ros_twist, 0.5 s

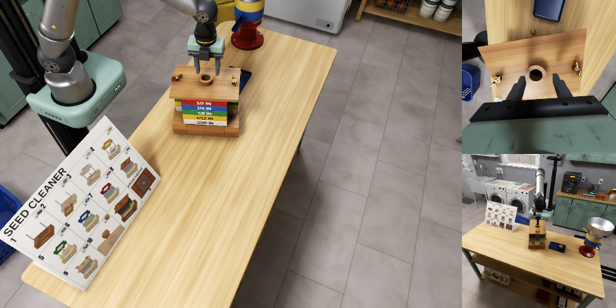R 521 176 254, 0 -1 -100, 96 29 0, 56. Base. Camera 955 -620 1052, -23 53 -82, 91 41 1

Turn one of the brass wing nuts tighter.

twist: {linear: {x: -0.122, y: -0.046, z: 0.002}, angular: {x: 0.02, y: 0.00, z: 0.71}}
gripper: {position: 0.056}
cmd_vel: {linear: {x: 0.000, y: 0.000}, angular: {z: 0.000}}
